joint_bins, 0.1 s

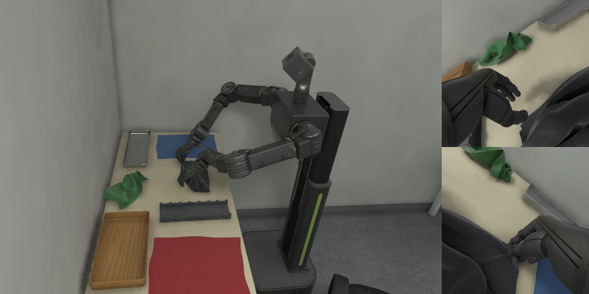R joints 76 51 -113 95 32 -36 87, 552 -237 13, 1 14 -99, 100 -5 0, 0, tips 12 39 105, 19 44 106, 2 41 105, -11 38 102, -23 40 92. L joints 79 16 -112 91 35 -59 109, 542 -22 46, 2 -17 -98, -100 -8 -1, 26, tips 13 -20 104, 18 -59 105, 3 -58 105, -10 -59 102, -23 -60 92. Torso joints 735. Base. Camera 636 1297 1069, -16 -84 -52, -99 14 7

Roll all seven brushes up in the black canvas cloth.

127 127 128 127 127 129 129 1 128 128 128 128 128 128 128 128 128 128 128 128 128 128 128 126 126 126 123 126 129 130 83 128 128 128 128 128 128 128 128 128 128 128 128 128 128 128 130 128 128 128
